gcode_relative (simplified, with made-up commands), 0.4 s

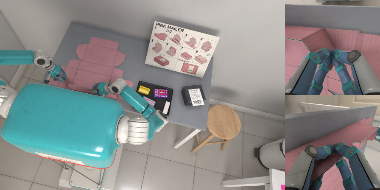R 323 13 58, 3 71 -70, 71 47 52, 0, tips 0 -6 123, 7 0 124, 0 7 123, -8 0 123. L 354 222 62, -2 -35 -94, -69 68 -24, 1, tips 0 8 123, 6 0 124, 0 -7 124, -6 0 124. Base. Camera -205 -261 1256, 43 -2 -90, 18 -98 10

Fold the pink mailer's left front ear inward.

T2 G91 G1 X3.5 Y-58.6 Z-0.1 A0.0 B0.0 C0.0 S0.0
T2 M100 (index) 1.1 0.0 0.3
T2 M100 (middle) 0.0 -1.0 0.4
T2 M100 (ring) -1.3 0.0 -0.6
